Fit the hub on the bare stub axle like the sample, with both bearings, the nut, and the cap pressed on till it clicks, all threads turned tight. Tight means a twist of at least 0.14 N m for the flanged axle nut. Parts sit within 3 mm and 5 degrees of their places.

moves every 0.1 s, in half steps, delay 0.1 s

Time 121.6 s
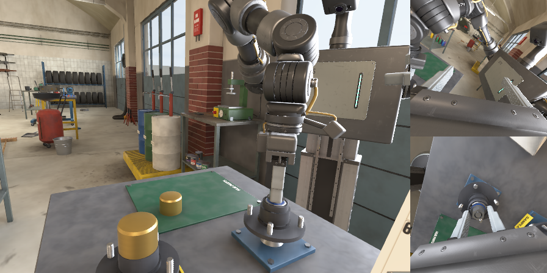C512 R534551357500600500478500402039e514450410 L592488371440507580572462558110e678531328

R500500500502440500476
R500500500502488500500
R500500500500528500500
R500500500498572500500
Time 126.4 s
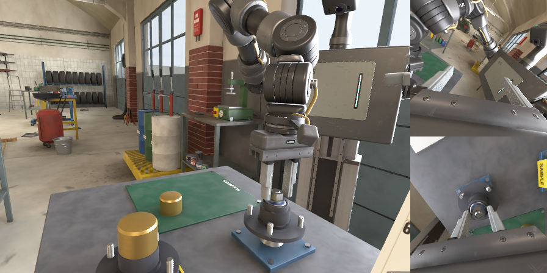C512 R534552357500600500410500456039e514451409 L592488371440507580572462558110e677531328

R500500500500372498500e500500500
R500500500500372500500e500500500
R500498500500376500500e502498500
R500498502500406500500
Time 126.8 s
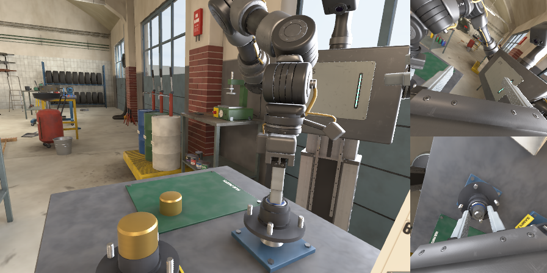C512 R534552357500600500478500402039e514451409 L592488371440507580572462558110e678531328

R500500502500438500500
R500500500500470500500
hold
R500500500
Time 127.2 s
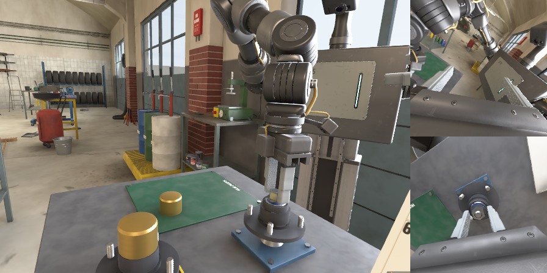C512 R534551357500600500526500403039e515449409 L592488371440507580572462558110e678531328

hold
hold
R500500502500516500476
R500500500500538500500
R500500500500576500500
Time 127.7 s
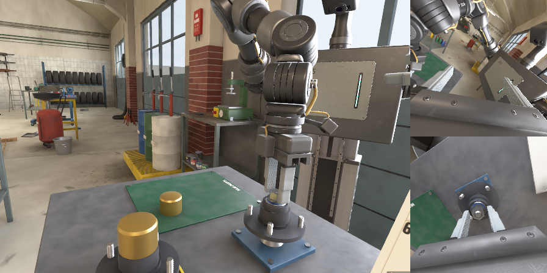C512 R534551357500600500524500403039e515449409 L592488371440507580572462558110e678531328

R500500500500608500500
R498500498498624500500
R498500498500628500500
R498500500500628500500
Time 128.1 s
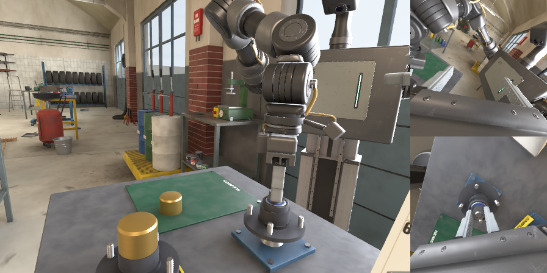C512 R534552357500600500459500409026e511454409 L592488371440507580572462558110e678531328

R500500500500628502500
R500500500500628502500
R500500500500626500500
R500500500500626500500e492516499
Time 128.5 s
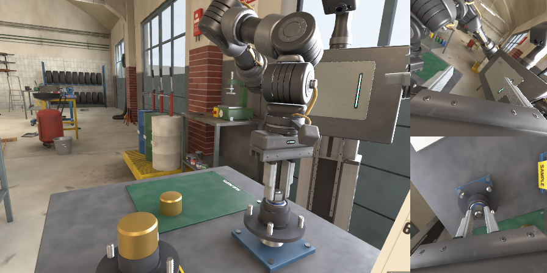C512 R534552357500600500406500465026e507460408 L592488371440507580572462558110e678531328

R500500500500628500500e496508500
R500500500500628500500e500500500
R500500500500630500500e500500500
R500500500500628500500e502496500
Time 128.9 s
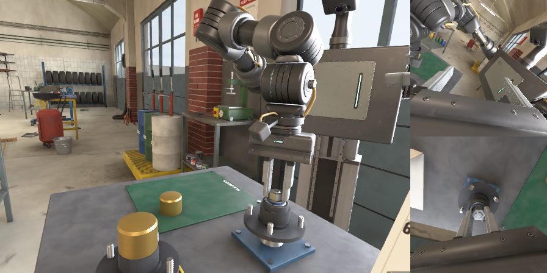C512 R534552357500600500413500550026e506463408 L592488371440507580572462558110e677531328

R500500500500628500500e500500500
R500500500500630500500e502500498
R500500500500628500500e502500498
R500500498500628500500e500504498
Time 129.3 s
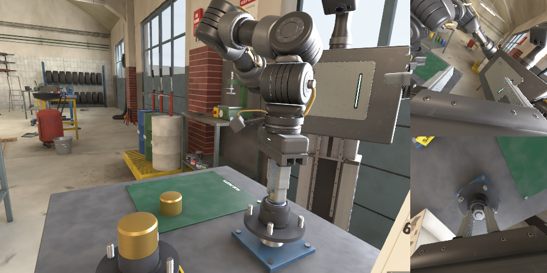C512 R534552357500600500497500600026e505463408 L592488371440507580572462558110e677531328

R500500498500628500500e502500498
R500500498500628500500e502502498
R500500500500628500500e502496500
R500500500500628500500e502500498
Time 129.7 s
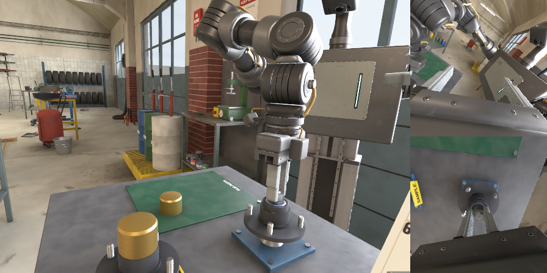C512 R534552357500600500568500573024e506463408 L592488371440507580572462558110e677531328

R500500500500622500500e502500498
R500500500500596500500
R500500500500560500516
R500500500500514500500
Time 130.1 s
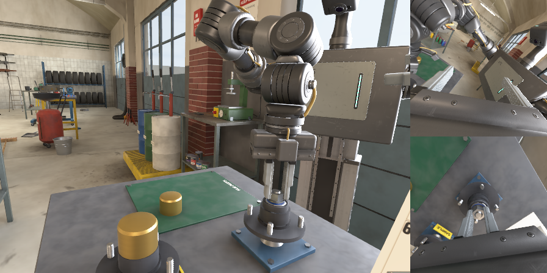C512 R534552357500600500599500489024e505463408 L592488371440507580572462558110e677531328

R500500498500474500500
R500500500500428500500
R500500500500392500500e514472502
R500500500500376500500
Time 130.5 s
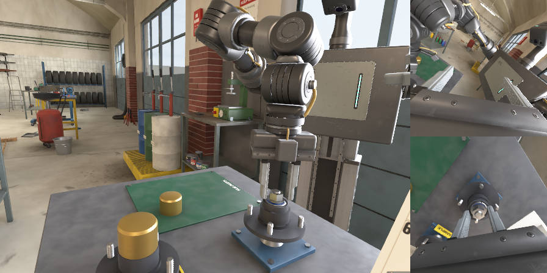C512 R534552357500600500600500502040e506463408 L592488371440507580572462558110e677531328

R500498502500374500500
R500498502500372500500e518470504
R500500500500372500500
R500500500500374500500
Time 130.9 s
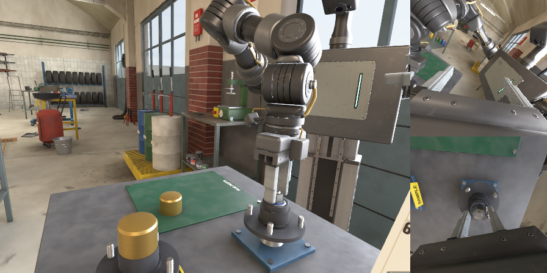C512 R534552357500600500561500579040e509456409 L592488371440507580572462558110e677531328

R500500500500372500500e524470503
R500498500500372500500e518478502
R500498500500372500500e508490501
R500500500500374500500e500496502
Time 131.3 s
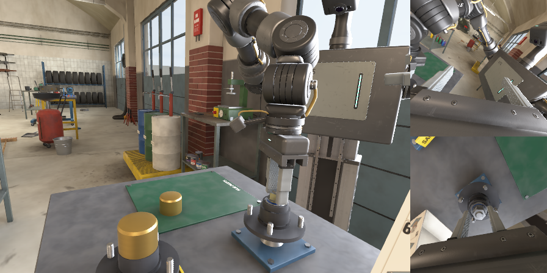C512 R534552357500600500477500597040e514451409 L592488371440507580572462558110e677531328

R498500500500372500500e498498502
R500500500500372500500e498500502
R500500500500372500500e500498502
R500500500500372500500e500498502
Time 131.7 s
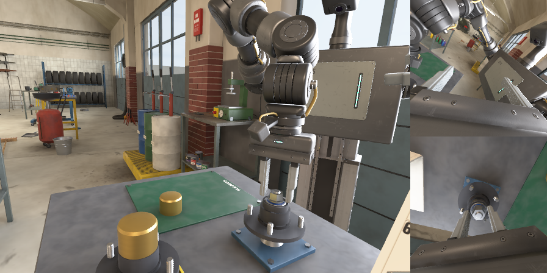C512 R534552357500600500415500553040e514451409 L592488371440507580572462558110e677531328

R500500502500372500500e498500502
R500500502500372500500e498498502
R500500500500374500500e500498500
R500498500500374500500e498500500
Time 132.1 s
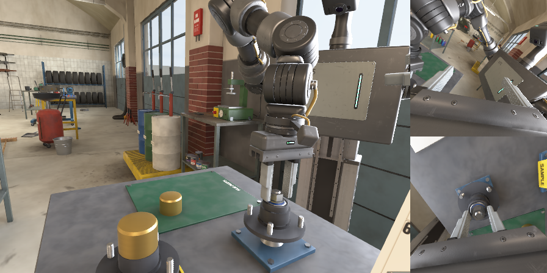C512 R534552357500600500406500466040e514451409 L592488371440507580572462558110e677531328

R500500500500372500500e500502500
R500500500500372500500e500500500
R500500502500378500500e498502500
R500498502500404500500
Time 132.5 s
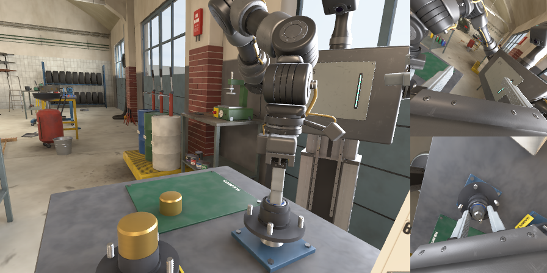C512 R534552357500600500467500406040e514451409 L592488371440507580572462558110e677531328

R500500502500442500476
R500500500500486500500
R500500500500526500500
R500500500500572500500
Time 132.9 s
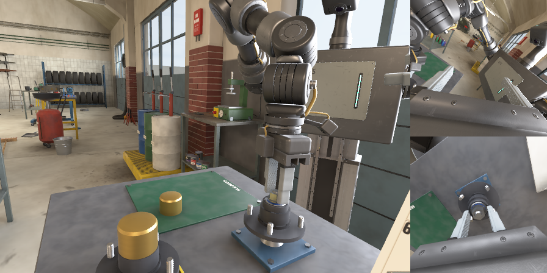C512 R534552357500600500523500403034e514450409 L592488371440507580572462558110e677531328

R498500498500608500500
R498500498500626500500
R500500500500628500500
R500500500500628500500
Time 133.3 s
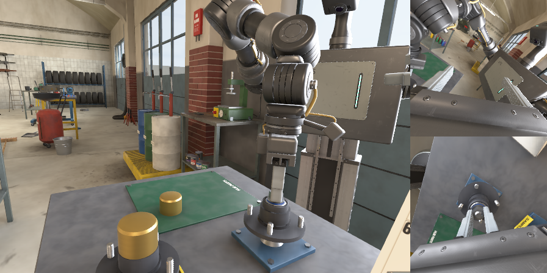C512 R534552357500600500470500405024e511454409 L592488371440507580572462558110e677531328

R500500500500626500490
R500500500500628500500
R500500500500630500500
R500500500500628500500e494512499
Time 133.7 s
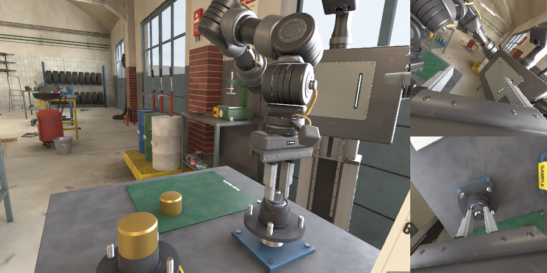C512 R534552357500600500403500475023e507461408 L592488371440507580572462558110e677531328

R500500500500628500500e498504500
R500500500500628500500e500500500
R500500500500628500500e500498500
R500500500500628500500e500500500
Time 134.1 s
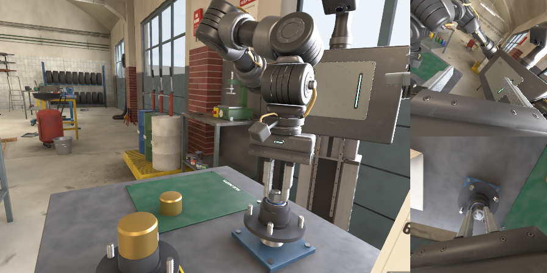C512 R534552357500600500420500560023e506463408 L592488371440507580572462558110e677531328

R500500500500628500500e502498500
R500500500500628500500e500502500
R500500500500628500500e502496500
R500500498500626500500e502500498
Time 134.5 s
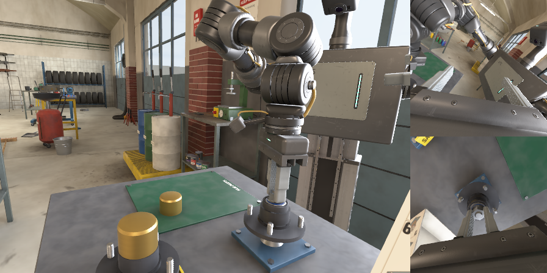C512 R534552357500600500486500599023e506463408 L592488371440507580572462558110e677531328

R500500498500628500500e500502498
R500500498500628500500e500500500
R500500498500628500500e500502500
R500500498500628500500e502498500
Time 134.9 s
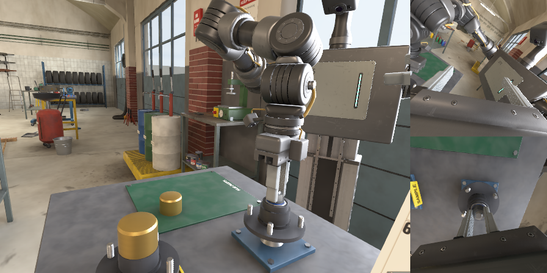C512 R534552357500600500576500565023e506463408 L592488371440507580572462558110e677531328

R500500498500624500500
R500500498500594500500
R500500498500562500500
R500500498500530500500
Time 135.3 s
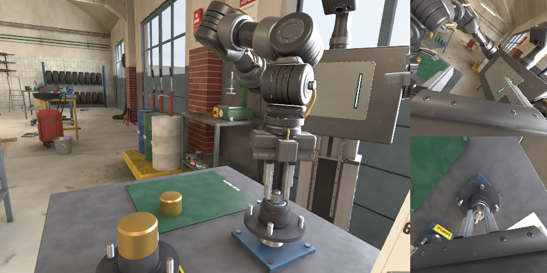C512 R534552357500600500599500489023e505464408 L592488371440507580572462558110e677531328

R500500498500510500500
R500500498500502500500
hold
hold
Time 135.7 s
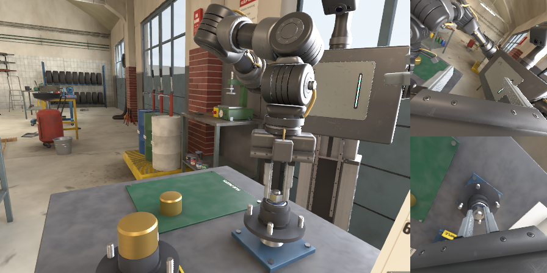C512 R534552357500600500597500476023e505466408 L592488371440507580572462558110e677531328

R500500498500482500516e504490500
R500500498500460500500
R500500498500424500500
R500500498500392500500
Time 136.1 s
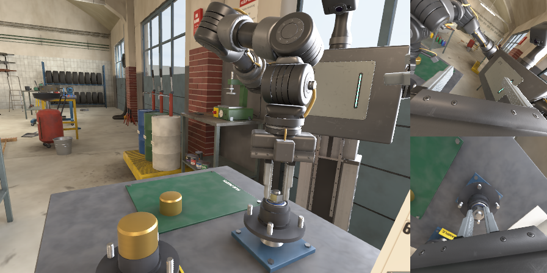C512 R534552357500600500599500487029e505464408 L592488371440507580572462558110e678531328

R500500500500376500500e516468504
R500498502500372500500
R500498502500372500500
R500500502500372500500
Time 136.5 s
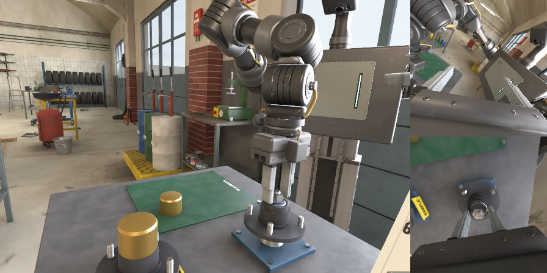C512 R534552357500600500578500563039e508459408 L592488371440507580572462558110e677531328

R498500500500372500500e522468502
R498500500500370500500
R500498500500370500500
R502500502500372500500e512486501
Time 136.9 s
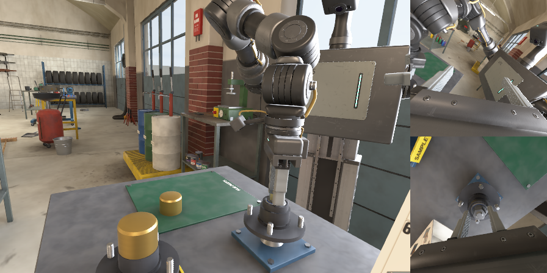C512 R534552357500600500499500600039e512453409 L592488371440507580572462558110e677531328

R500498500500374500500e502496502
R498500500500374500500
R498500500500372500500e500498502
R500500502500372500500e496502502
